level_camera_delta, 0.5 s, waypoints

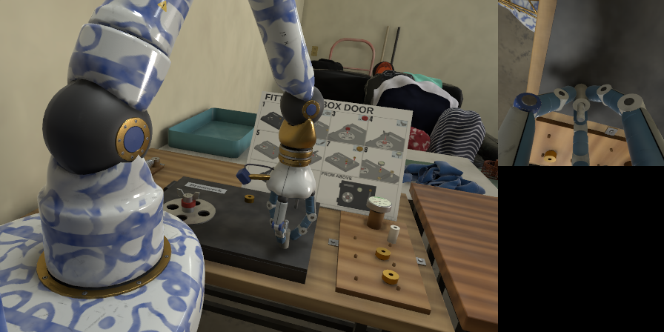R 102 361 603, 1 100 0, 44 0 90, 16, tips 0 -15 146, 13 7 147, -15 8 146. Camera 414, 3 35 93, 100 -9 0

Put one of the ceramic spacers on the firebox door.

R500500500500500500514t500493500i507504500m494504500
